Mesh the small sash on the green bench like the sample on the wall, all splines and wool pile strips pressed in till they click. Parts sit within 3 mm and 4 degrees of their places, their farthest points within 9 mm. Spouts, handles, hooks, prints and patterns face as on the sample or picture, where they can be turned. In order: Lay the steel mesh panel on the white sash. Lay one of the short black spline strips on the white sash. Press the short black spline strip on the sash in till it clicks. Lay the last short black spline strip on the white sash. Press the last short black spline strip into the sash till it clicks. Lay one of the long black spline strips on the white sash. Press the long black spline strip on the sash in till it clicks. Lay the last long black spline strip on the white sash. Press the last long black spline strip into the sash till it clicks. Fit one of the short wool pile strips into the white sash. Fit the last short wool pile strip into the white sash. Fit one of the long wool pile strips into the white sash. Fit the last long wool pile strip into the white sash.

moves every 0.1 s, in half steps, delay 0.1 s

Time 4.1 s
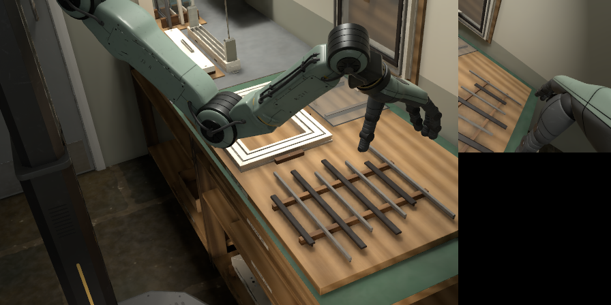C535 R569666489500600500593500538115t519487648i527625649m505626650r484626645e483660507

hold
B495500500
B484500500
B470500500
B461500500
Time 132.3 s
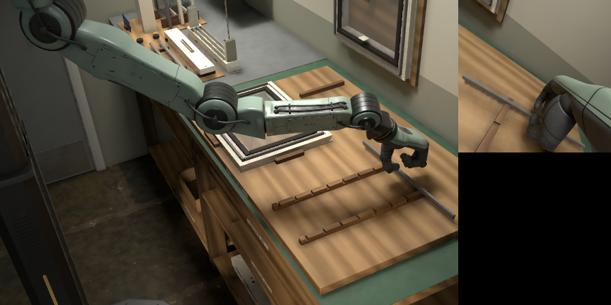C535 R593732544503600501595497532004t522540628i524573631m508553590r487548579e477668534

hold
hold
hold
hold
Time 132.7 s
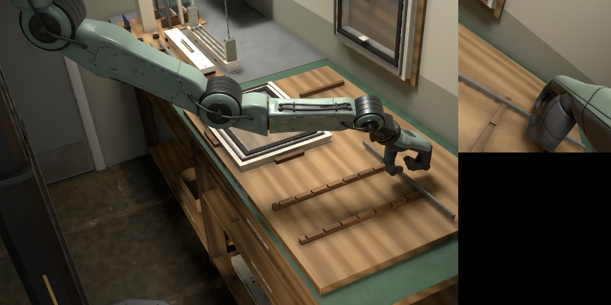C535 R594733543503600500595497532004t522540628i524573631m508553590r487548579e480664533

hold
R502506501
R502512501502498501500
R500514500
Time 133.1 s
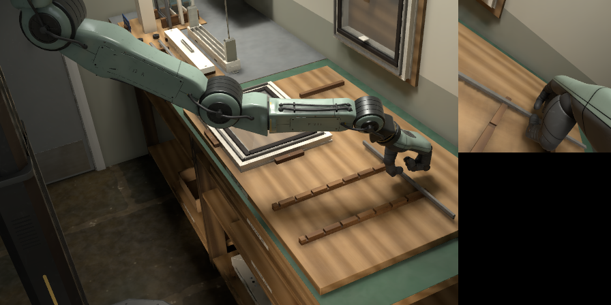C535 R594734543503600501595497532004t522540628i524573631m508553590r487548579e480664534

R500514500t500501500i500498500
R500510500t500505500i501495500
hold
R500500500i501495500
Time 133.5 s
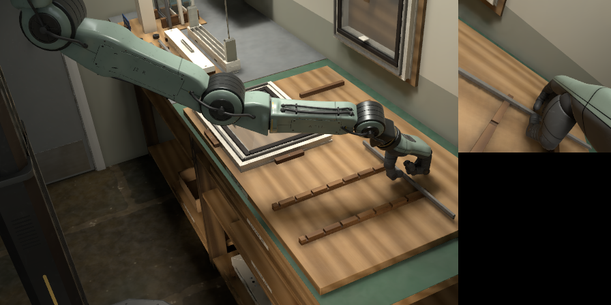C535 R594737543503600501595497532000t522542628i525570631m508553590r487548579e482661533

Rt500498500i500495500
Ri500495500
Rt500499500i499500500
Rt500503499i500499498m500500499
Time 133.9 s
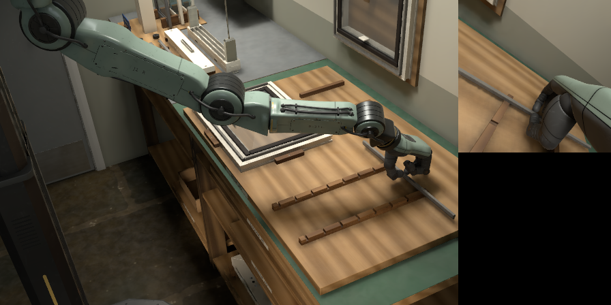C535 R594737543503600501595496532000t522542628i525565631m508553589r487548579e482661533

Rt500505499i500498498m500500496r500500497
R500492500r500500496
R500482500i501496499m500500496
R500470500t501505498i501495498m500500496r500500497
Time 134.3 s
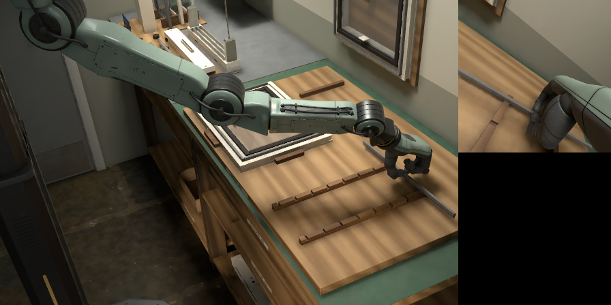C535 R594736543503600501595497532000t522544628i525566630m508553586r487548576e482662533

R499462502m500500496r500500497
R499464502t501506498i501494497m500500496r500500497
R500472500m500500496r500501497
R500484500t501506497m500500496r500501497
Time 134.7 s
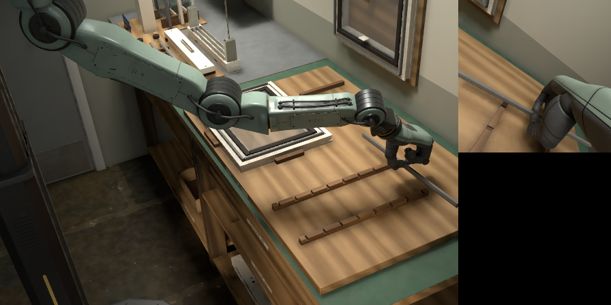C535 R594728544503600501595496532000t522544629i525565631m508553581r487549573e480664533

hold
Rm500501497r500501497
hold
R500496500
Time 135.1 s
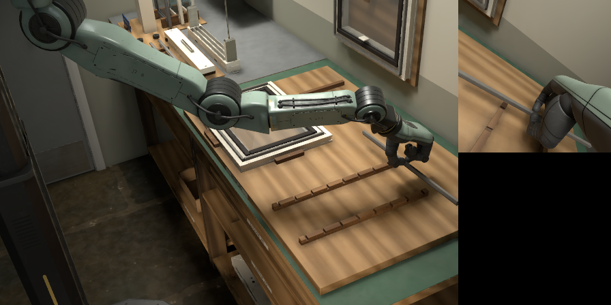C535 R594727544503600501595497532000t522544629i525565631m508553577r487550569e480664533

R497484503498500501500r500502499
R492474512496500505500
R477474539496500505500
R460480564
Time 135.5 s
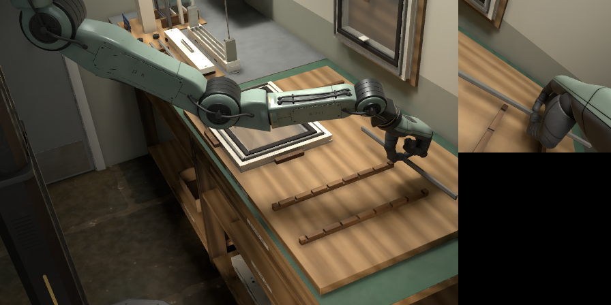C535 R593723546501600500595499532000t522544629i525565631m508554576r487552568e480665534

R447492581498502501500
R443498588
R442502590
R443502588
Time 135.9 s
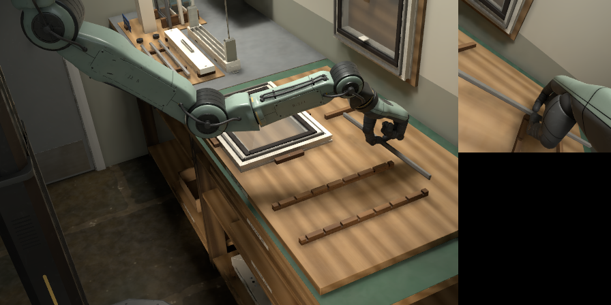C535 R581721563501600498595500532000t522544629i525565631m508554576r487552568e470676543

R443502588
R442502590
R442500590499500502500
R443500588
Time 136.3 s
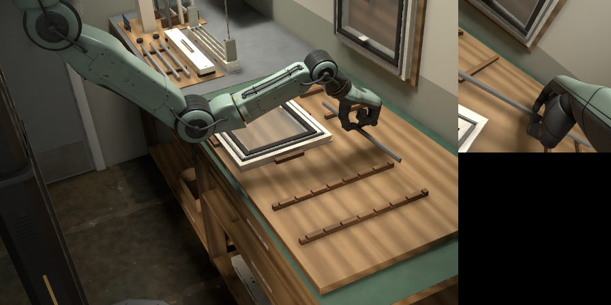C535 R569721583501600498595500531000t522544629i525565631m508554576r487552568e461684551

R443500588
R441500587
R443500588
R443502588
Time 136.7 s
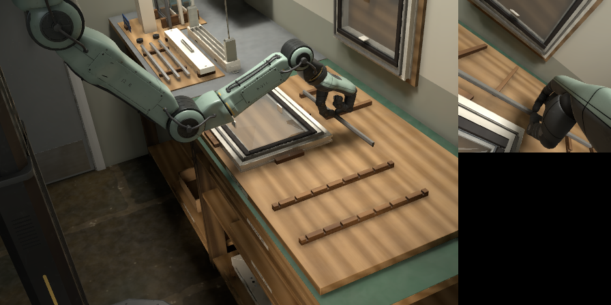C535 R556721603500600498595500531000t522544629i525565631m508554576r487552568e453688559

R443500588499500502500
R443500588
R443506588
R443516586
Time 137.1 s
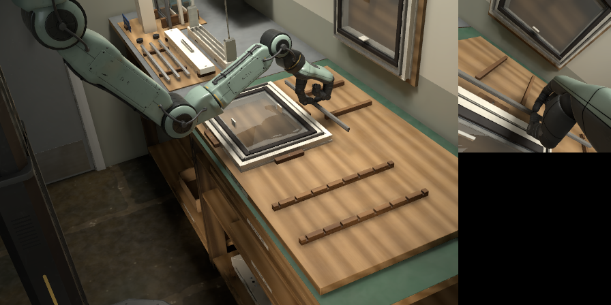C535 R543722622500600497595501531000t522544629i525565631m508554576r487552568e446690567

R451526574
R460534562501500502500
R474530543
R484518527
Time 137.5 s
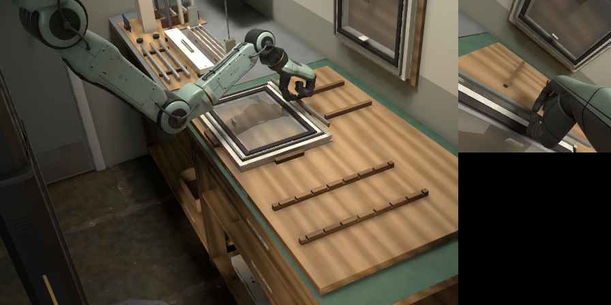C535 R533728638499600497595502531000t522544629i525565631m508554576r487552568e441691573

R491508512
hold
R500500500
hold
hold
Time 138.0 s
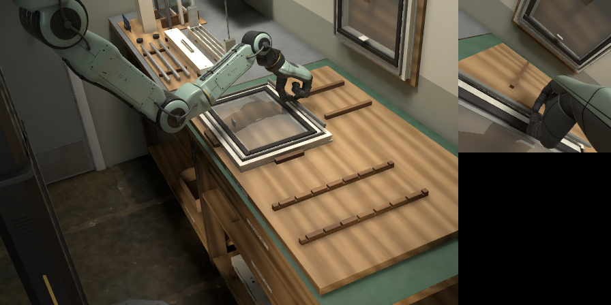C535 R531729640499600498595502531000t522544629i525565631m508554576r487552568e440691574

R502506499500502500500
R502512499501504498500
R500510500
R498506499
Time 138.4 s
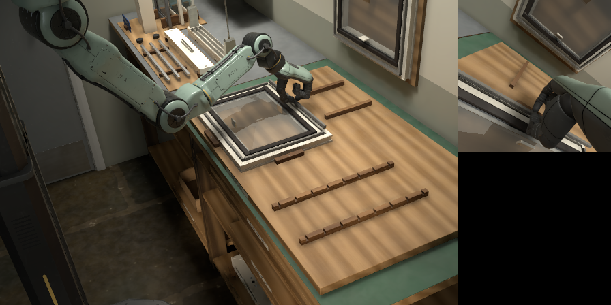C535 R532731640499600498595501530000t522544629i525565631m508554576r487552568e440691574

R500504500
R500504500500498500500
R500502500500496500500
R500502500500496500500
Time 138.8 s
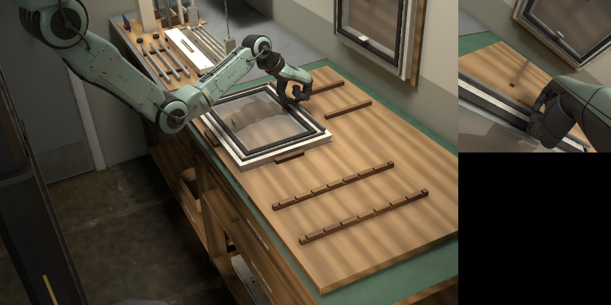C535 R532732640500600498595501530000t522544629i525565631m508554576r487552568e439691574

R500504500
R500506500500502500500
R501506498
R500506500502500501500
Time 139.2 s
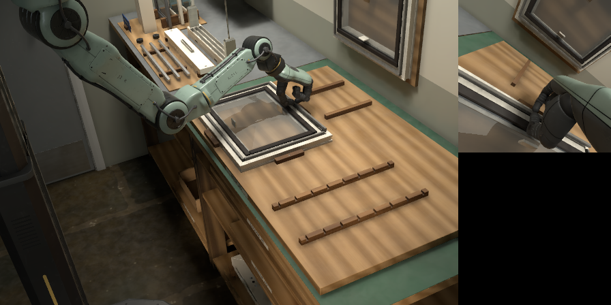C535 R532733640499600498595501531000t522543629i525565631m508554576r487552568e439691574

hold
hold
hold
R502500501498500506500t502512494i502491494m500500501r500499501
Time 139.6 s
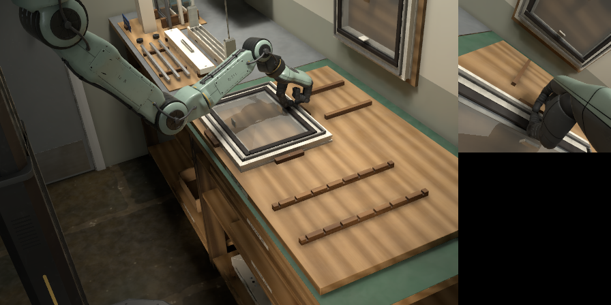C535 R531734640499600499595501531000t522543629i525565631m508554576r487552568e439691573

R502502501497500512500t503517491i503485491
R502504501495500509500t503519489i503484489
R502506501496500505500t503520489m500500499r500500499
R500510500
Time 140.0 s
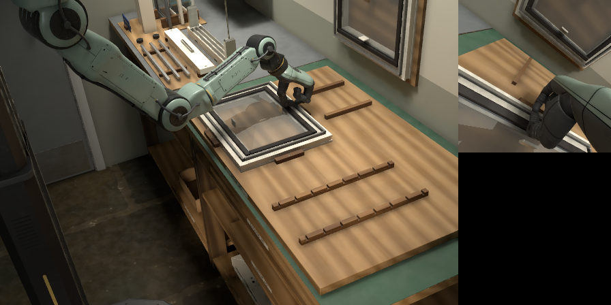C535 R531734640494600497595507531000t522543629i525565630m508554577r487551569e442689575

R500514500499500502500
R500520500
R500524500
hold
